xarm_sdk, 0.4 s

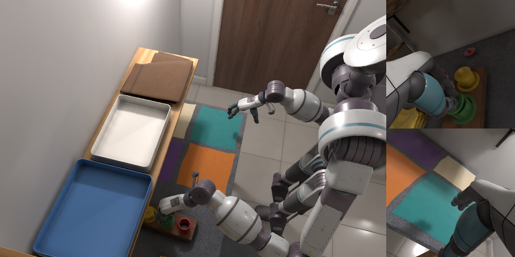R 355 -218 112, 0 0 -100, 100 0 0, 119, tips 21 -14 152, 30 130 154, 6 130 155. L 602 384 101, 13 6 -99, -88 -46 -14, 2, tips 23 -48 152, 30 -68 154, 6 -73 155. Base. Camera 420 898 1522, 10 -57 -82, -97 -23 4
right.set_servo_cartesian([355.0, -217.8, 112.3, -180.0, 0.0, 90.0])
right.set_gripper_position(850)
right.move_thumb(21.3, -13.5, 151.9)
right.move_index(30.0, 129.6, 153.6)
right.move_middle(5.7, 130.2, 154.5)
left.set_servo_cartesian([602.3, 383.6, 101.3, -171.9, -0.1, -62.2])
left.set_gripper_position(12)
left.move_thumb(22.7, -48.2, 152.3)
left.move_index(30.0, -67.5, 153.5)
left.move_middle(5.6, -73.0, 155.0)
base.move(0.0, 0.0, 0.0)

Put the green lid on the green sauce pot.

right.set_servo_cartesian([354.9, -217.6, 112.6, -180.0, 0.0, 90.0])
left.set_servo_cartesian([606.3, 382.1, 92.0, -171.8, -0.2, -62.2])
left.set_gripper_position(0)
left.move_thumb(20.7, -55.3, 150.2)
left.move_index(29.9, -66.3, 153.3)
left.move_middle(6.5, -64.9, 152.0)
